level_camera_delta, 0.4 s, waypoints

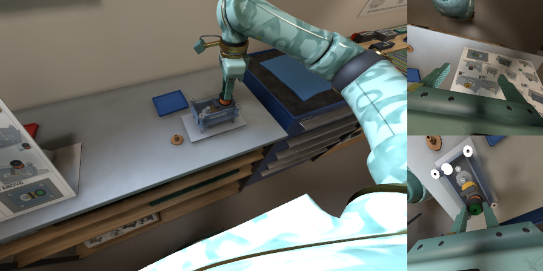R 73 321 396, 0 100 0, -10 0 100, 34. L -422 172 87, 1 100 0, -94 1 -35, 110. Base. Head -21 55. Camera 1277, 0 82 57, 100 0 0

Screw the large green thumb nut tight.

R499500500501524500483 B500500500
